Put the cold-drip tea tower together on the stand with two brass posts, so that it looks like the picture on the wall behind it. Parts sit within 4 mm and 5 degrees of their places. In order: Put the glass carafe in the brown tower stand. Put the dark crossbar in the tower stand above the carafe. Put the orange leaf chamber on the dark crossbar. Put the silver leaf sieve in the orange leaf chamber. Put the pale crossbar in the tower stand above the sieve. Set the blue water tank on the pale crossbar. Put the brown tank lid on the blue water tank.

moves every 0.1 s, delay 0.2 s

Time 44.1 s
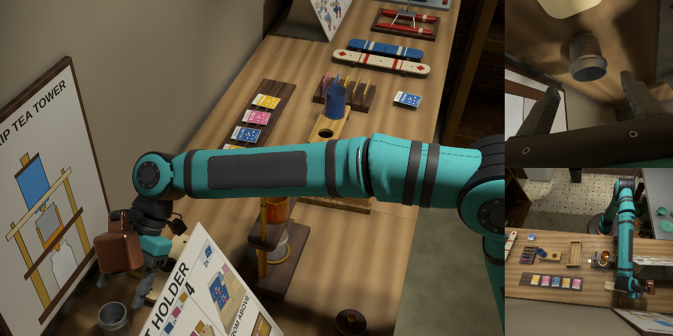C542 R437710395464575445584500445074

R495509489
hold
hold
hold
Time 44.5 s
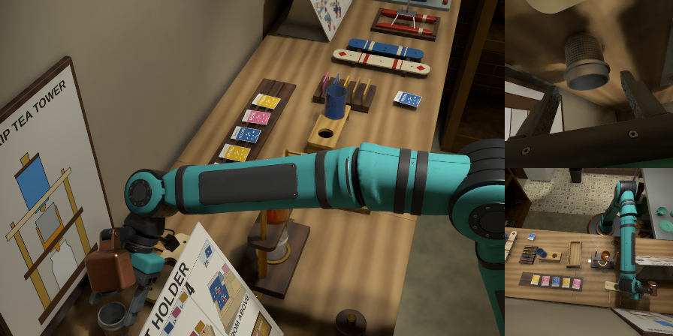C542 R434715391464575445584500445074

R501498499499500500469
hold
hold
hold
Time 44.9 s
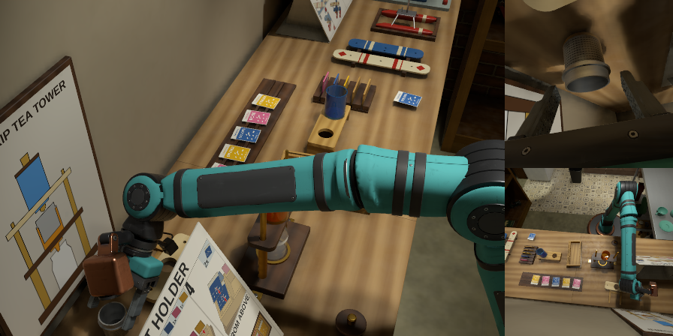C542 R434715391464575444584500445053

hold
hold
R501492500500500500491
R502483501
R505468505500502500500
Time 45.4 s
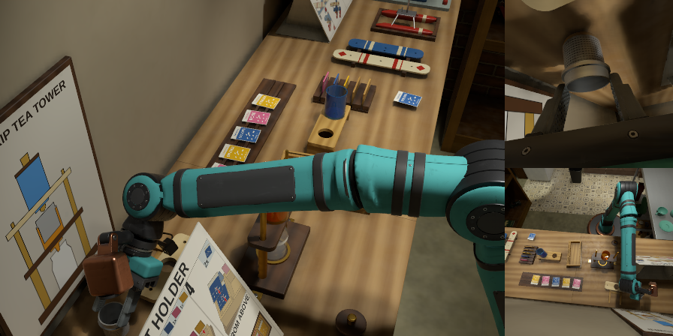C542 R434715390464575444584499445049

R509455510500506500500
R516446519500512501500
R521443527501518501500
R526444534501522501500
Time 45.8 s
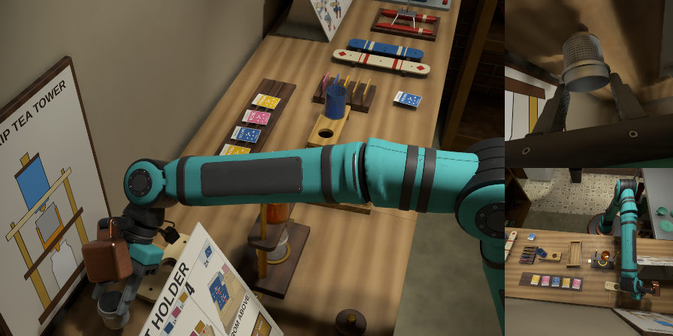C542 R436704393461575446581499441049

R528446538501524500500
R530449540500526500500
R532451540500526500500
R536453540500526500500
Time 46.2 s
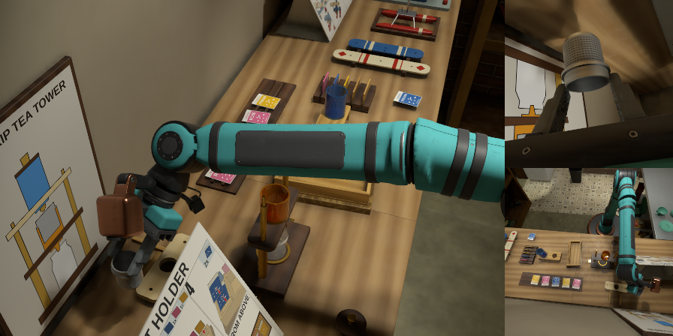C542 R444687404449575458564500423049

R540454538501526500500
R545457536501526500500
R549460532501526500500
R554465528501526500500
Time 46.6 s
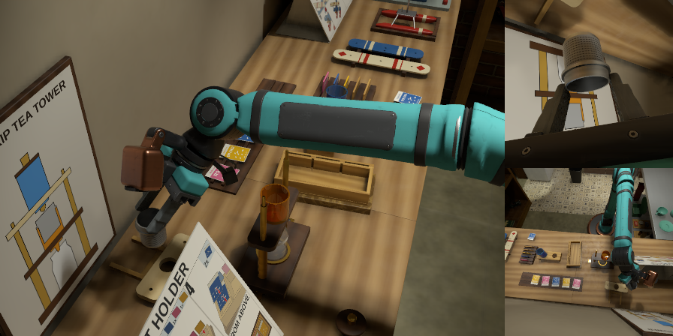C542 R456673417439575473540499408049

R559469524501526500500
R563473521501526500500
R566477520501526500500
R569484520500522500500
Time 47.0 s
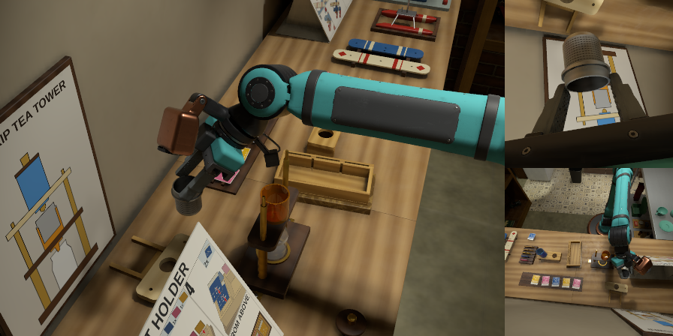C542 R473663425434575491513500401049

R570492521500518500500
R568504520
R561514518
R548518514
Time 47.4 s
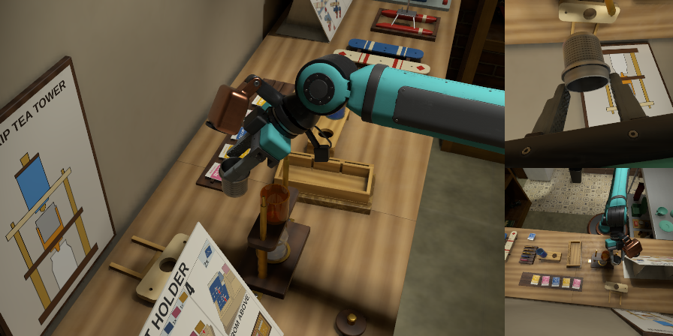C542 R494660431433574505492499400049

R534516510
R519510505
R510505502
hold
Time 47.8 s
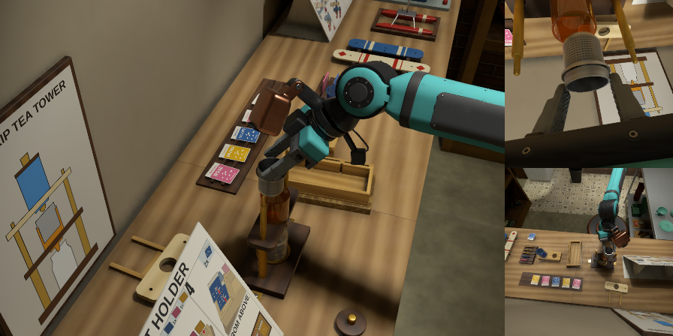C542 R507665435434575506490499401049

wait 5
R501499499
hold
hold
R501501499
R500504499
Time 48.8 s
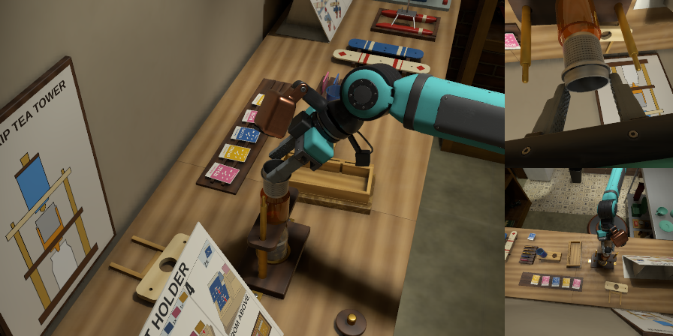C542 R508665435434575506490500401049

R500506500
R501508500
R501509500
R501510499
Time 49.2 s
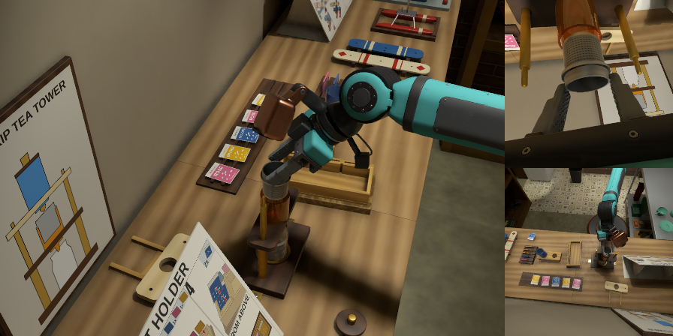C542 R507667435434575506490500401049

R501514499
R501519499
R501521499
R501520500
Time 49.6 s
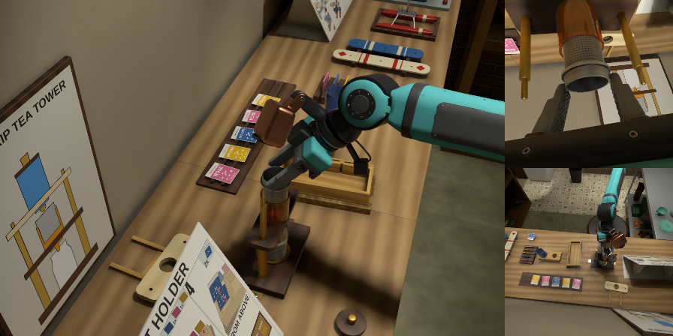C542 R508672435434575506490499401049

R501516499
R501511499
R501506499
hold
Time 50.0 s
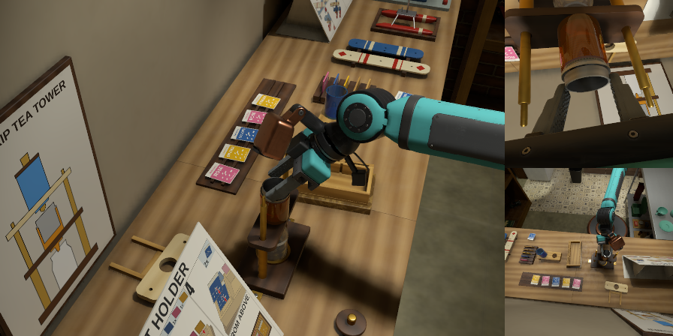C542 R507678435434575506490500401049

hold
R501500500500500500513
hold
hold
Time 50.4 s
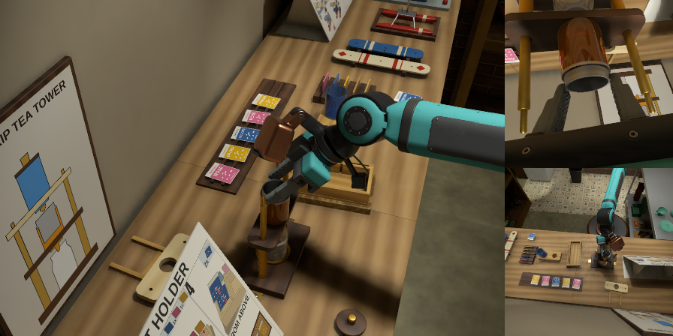C542 R508679435434575506490500401061

hold
R502498499
R506495498
R512491498
R523484497
R531478495500501500500
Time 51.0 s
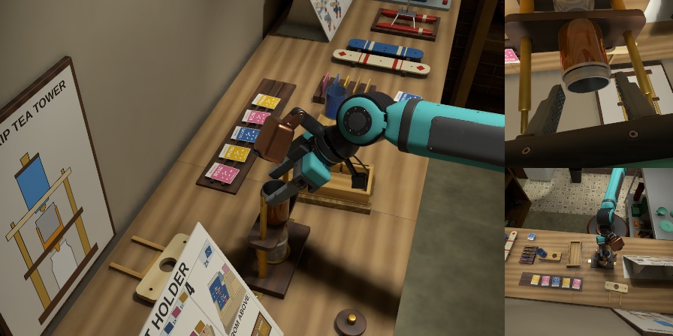C542 R508678435434575506490500401062

R532467491500505499500
R526459486500510497500
R510459484500515494500
R494465484499519492510
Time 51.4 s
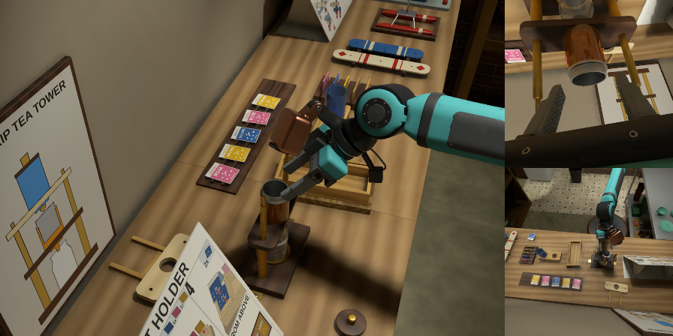C542 R517671434434575508487499401062

R482475485498522492500
R475482487497523492500
R471488488497524492500
R469494490497524493500
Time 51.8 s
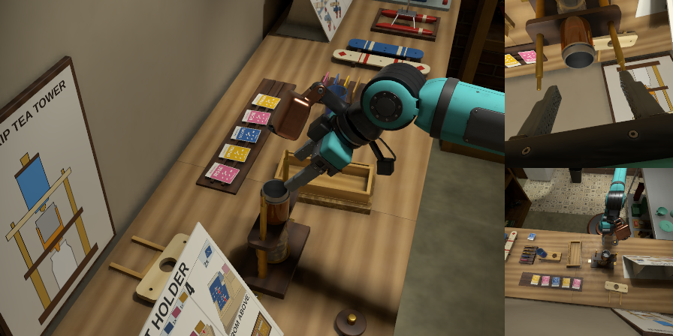C542 R515661429444580519468500405072

R468500492496524493500
R468505493496524493500
R468508495495523493500
R468512495494523493500
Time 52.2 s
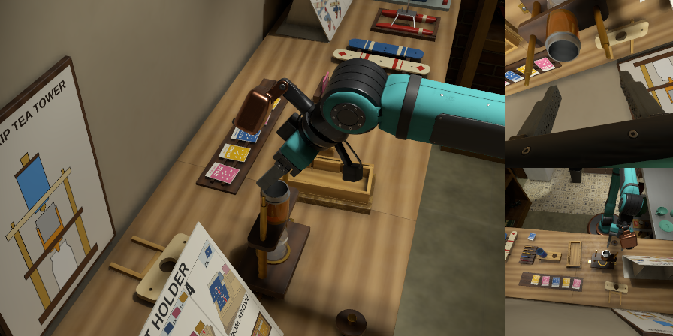C542 R505660426457586528444500417072

R469514496494523494500
R470515497494524494500
R471516497493524495500
R471517498493524495500
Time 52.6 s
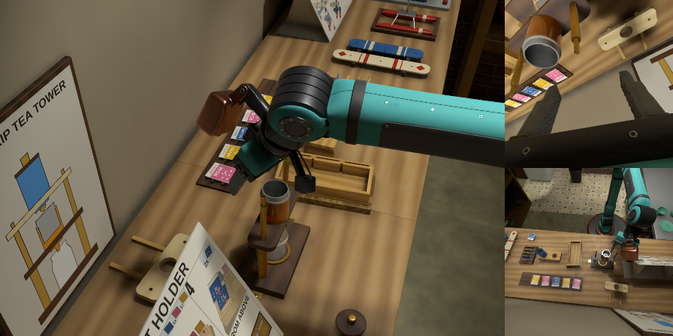C542 R495663425471590532425500434072

R471518498492523496500
R472519498492523496500
R472520499492523496500
R473521499492523497500
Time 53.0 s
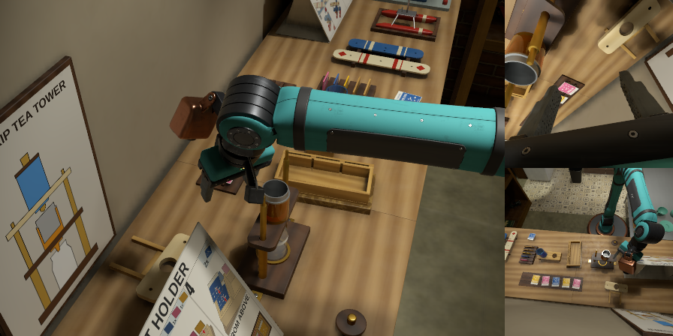C542 R484670424486594530409499458072

R473522499492523497500
R473522498491523498500
R474523498491524499500
R474523498491524499500
